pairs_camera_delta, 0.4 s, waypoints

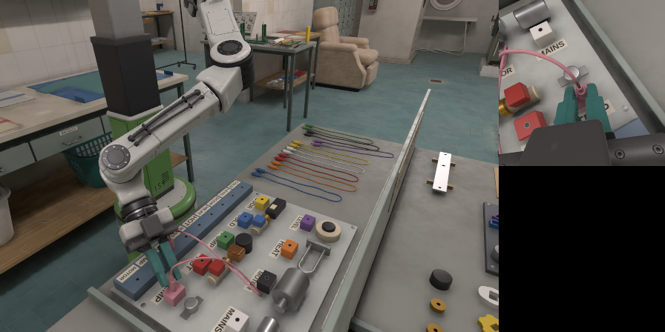R -150 209 588, 46 87 -16, -78 31 -54, 14. Base. Camera 535, -1 -86 -50

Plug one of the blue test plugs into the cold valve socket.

position x=+0 y=+0 z=+0 rotation rx=+0.0 ry=+0.0 rz=-0.2 grip=+13 | base forward=+0 left=+0 turn_left=+0.0
